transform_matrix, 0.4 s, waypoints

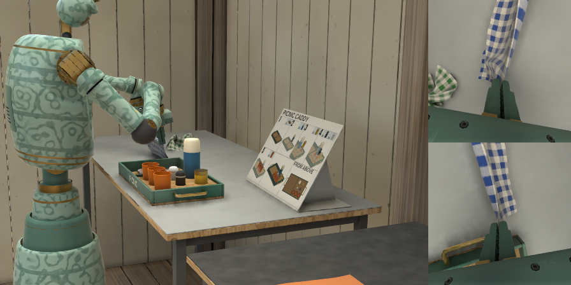R 423 -28 106, 21 11 -97, 98 0 21, 2. L 419 218 105, 20 -14 -97, -98 -4 -20, 2. Base. Camera -256 -2318 556, 36 91 -19, 93 -37 0
right matrix: -0.021 0.978 0.206 0.423 0.994 -0.002 0.107 -0.028 0.105 0.207 -0.973 0.106; gripper: 0.002
left matrix: 0.014 -0.980 0.200 0.419 -0.990 -0.042 -0.137 0.218 0.142 -0.196 -0.970 0.105; gripper: 0.002
base: 0.000 0.000 0.000

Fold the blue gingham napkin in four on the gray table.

right matrix: -0.022 0.977 0.212 0.389 0.994 -0.001 0.107 -0.029 0.105 0.213 -0.971 0.079; gripper: 0.001
left matrix: 0.013 -0.978 0.206 0.385 -0.990 -0.042 -0.136 0.217 0.142 -0.202 -0.969 0.079
